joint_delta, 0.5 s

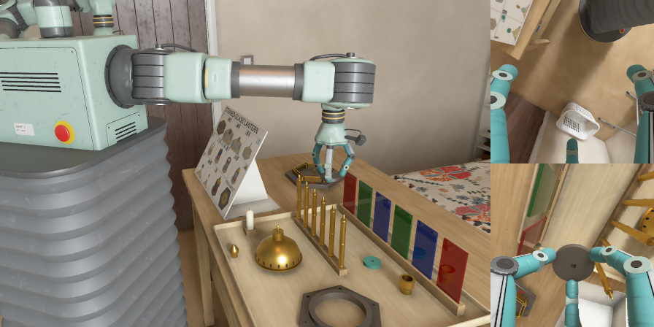R joints 78 80 -90 99 -122 94 51, 400 -511 947, -1 0 -100, -51 86 0, 49, tips 0 -32 146, 29 16 146, -28 16 147. L joints 117 43 -92 113 -106 120 -137, 413 193 1203, -1 0 -100, -98 -22 1, 142, tips 0 82 147, 71 -41 147, -71 -41 147. Torso joints 437. Base. Camera -633 -649 1371, 87 33 -35, 34 -94 -4

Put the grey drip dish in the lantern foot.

R500507500505501498499485t500507498i491495497m509496497 L502499504508502501509500 B607542542
